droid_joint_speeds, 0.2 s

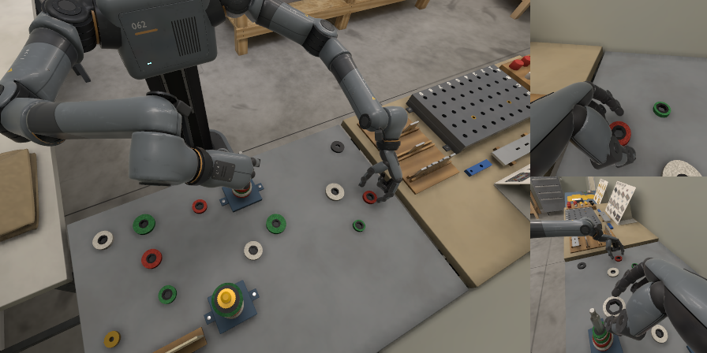R joints 78 47 -52 85 115 -72 14, 578 13 1060, -50 28 -82, 61 78 -10, 18, tips 17 23 124, 26 71 125, 6 44 68, -13 41 61. L joints 39 62 -37 71 84 -42 39, 713 402 839, 13 -57 -81, -93 -36 11, 33, tips 17 -12 124, 27 -80 125, 6 -44 75, -13 -41 67. Torso joints 590. Camera 873 -102 1555, -42 27 -87, 45 89 6

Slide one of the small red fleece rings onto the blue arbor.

[-0.03, 0.04, 0.00, 0.15, -0.02, 0.06, 0.09, 0.97, 0.000, 0.000, 0.000, 0.000, 0.000, 0.000, 0.000, 0.000, 0.000, 0.000, 0.000, 0.000, 0.04, -0.10, -0.03, -0.17, -0.02, 0.03, -0.12, 0.65, 0.000, 0.000, 0.000, 0.000, 0.000, 0.000, 0.000, 0.000, 0.000, 0.000, 0.000, 0.000, 0.000]
